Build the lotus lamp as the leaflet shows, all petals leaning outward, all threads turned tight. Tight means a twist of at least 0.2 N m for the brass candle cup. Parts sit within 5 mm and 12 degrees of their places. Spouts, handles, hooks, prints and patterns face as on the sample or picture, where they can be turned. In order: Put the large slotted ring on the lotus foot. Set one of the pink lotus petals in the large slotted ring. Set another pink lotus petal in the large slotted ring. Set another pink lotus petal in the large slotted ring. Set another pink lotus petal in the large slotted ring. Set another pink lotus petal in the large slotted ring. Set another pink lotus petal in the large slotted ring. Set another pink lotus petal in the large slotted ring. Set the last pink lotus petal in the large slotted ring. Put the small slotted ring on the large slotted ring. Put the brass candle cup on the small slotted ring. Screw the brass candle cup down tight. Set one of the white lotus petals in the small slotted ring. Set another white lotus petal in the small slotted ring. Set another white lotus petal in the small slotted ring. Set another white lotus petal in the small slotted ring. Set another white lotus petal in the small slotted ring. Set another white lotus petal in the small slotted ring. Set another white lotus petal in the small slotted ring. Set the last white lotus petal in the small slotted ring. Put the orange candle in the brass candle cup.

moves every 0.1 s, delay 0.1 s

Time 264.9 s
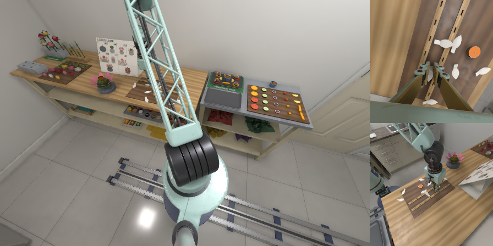C554 R428677492500600500489500401013e459508414

R493475496500491500500
R485471491500480500500
R473476484500467500500
R463485478499457499500
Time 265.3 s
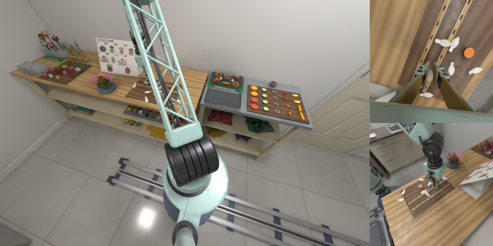C554 R422665489500600501516501401013e456501408

R457495474499453499500
R456501474499452500500
R460508477500455500500
R466517481500461500500
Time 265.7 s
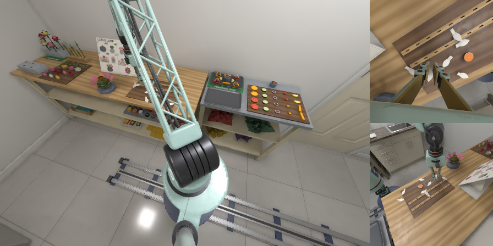C554 R405665479501600501575500434013e445500402

R479525488499474501500
R491527494499487501500
R498522499
R499513500
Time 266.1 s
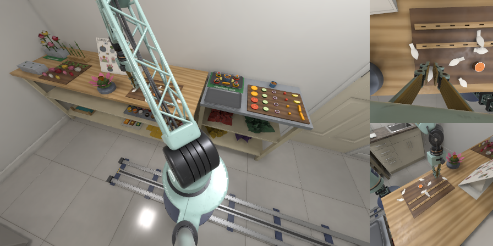C554 R399674475501600500589499455013e439506403

R501505501
hold
hold
R500500500
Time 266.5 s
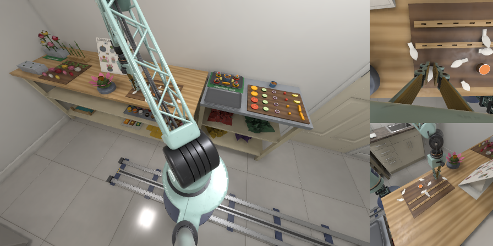C554 R399676475501600500589500454013e440507404

hold
hold
R500500500500500500513
hold
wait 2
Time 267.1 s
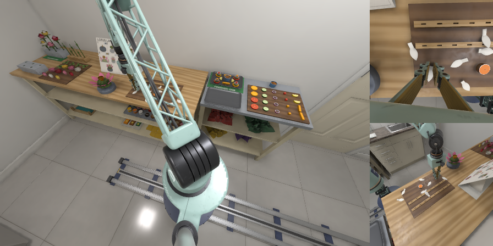C554 R399677475500600500589500454026e440507404

hold
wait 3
R500499500
R500492500
R500483500
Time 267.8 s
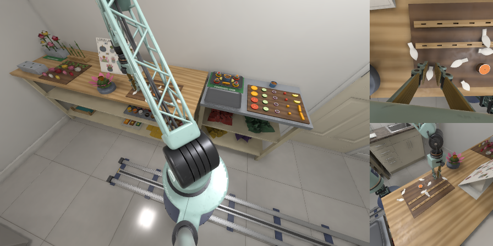C554 R399676475500600500589500454026e440506404

R501473499500498500500
R504468498501495500500
R516463492502487500500
R529462486504479500500
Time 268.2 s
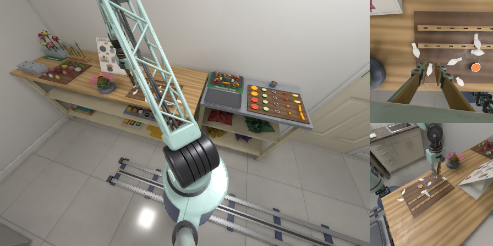C554 R401663474500600502593501463026e444497398

R540465481505473501500
R545470477505472500500
R543474479504475500500
R534477483503481499500
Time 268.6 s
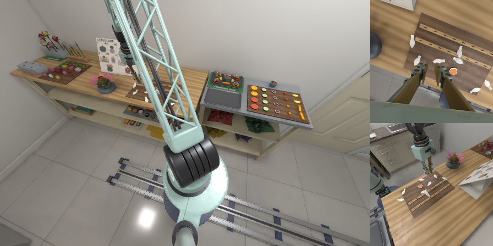C554 R418649465496599511600504501026e458478386

R524482489501489498500
R515487493
R507494497
R502499499499500499500
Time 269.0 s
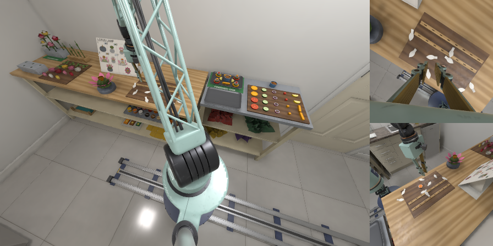C554 R426643462495599512599503511026e464472380

hold
hold
B499500500
B493500500
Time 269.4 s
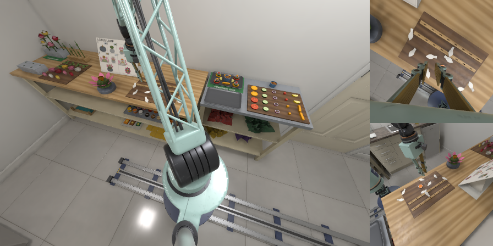C554 R426644462496599512599503511026e464472380

B481500500
B466500500
B454499500
B446499500
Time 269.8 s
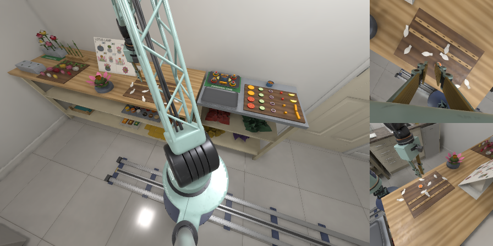C554 R426644462496599512599503511026e463472381

B442500500
B441500500
B445499500
B452499500
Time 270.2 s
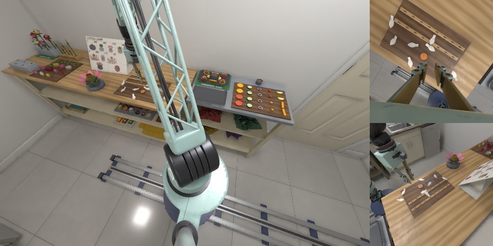C554 R426644462496599512599503511026e463472380

B462500500
B475500500
B489500500
hold
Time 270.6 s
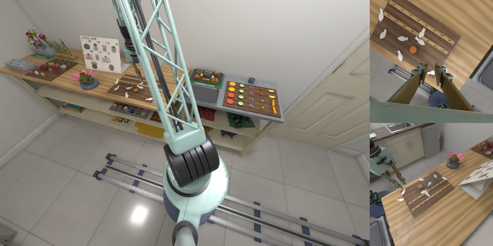C554 R425643462495599512599504511026e463472380

hold
hold
hold
hold
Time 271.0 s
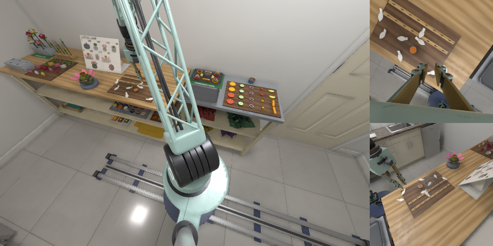C554 R426644462496599512599503511026e463472380

R506506497500499500500
R514514494499497500500
R525522489498490499500
R534527485497482497500
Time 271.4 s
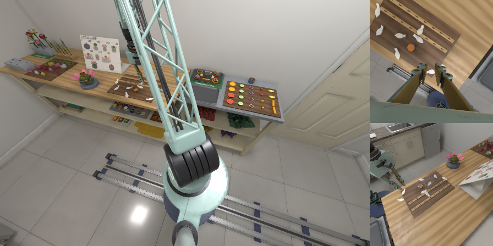C554 R431649459496599510598503517026e465473383

R543531480496475496500
R547534479495472495500
R540537483495475495500
R528538488496479496500
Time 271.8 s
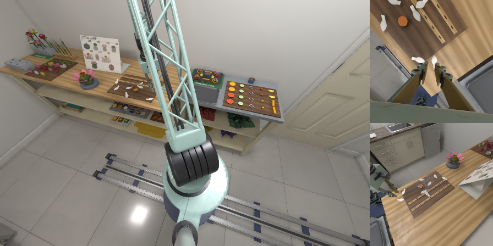C554 R449663451498600503585500552026e471478391

R514532494498487497500
R506523497
R500511499500499498500
hold
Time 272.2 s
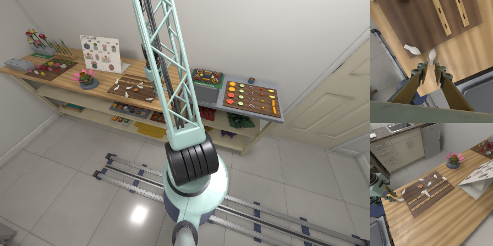C554 R453673449500600501579499562026e470484397

hold
hold
hold
hold
hold
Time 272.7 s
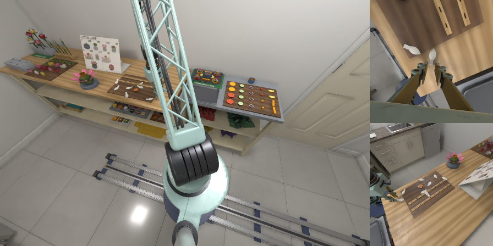C554 R453673449501600501579499562026e470484397

R500505500
R500510500499501501500
R500514500
R501514500
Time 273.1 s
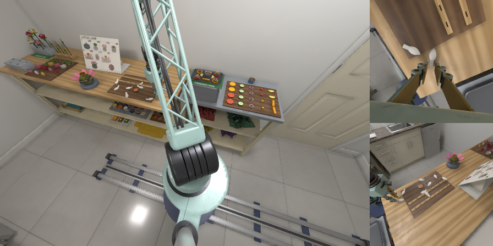C554 R453677449500600500579500561026e469486400

R500512500
R500509500
hold
R500501500500500501474
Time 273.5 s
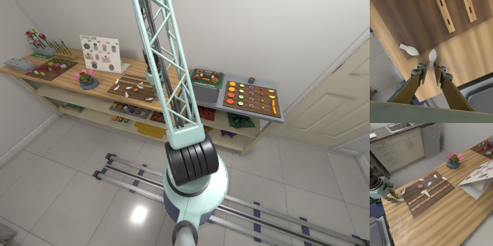C554 R453681449500600500579500561026e469489402

hold
hold
hold
hold
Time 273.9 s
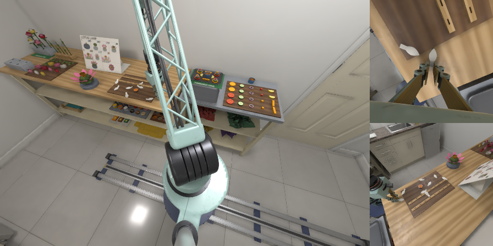C554 R453681449499600500579500561013e469489402

hold
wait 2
R500499500
R500493500
R499486500500499500500
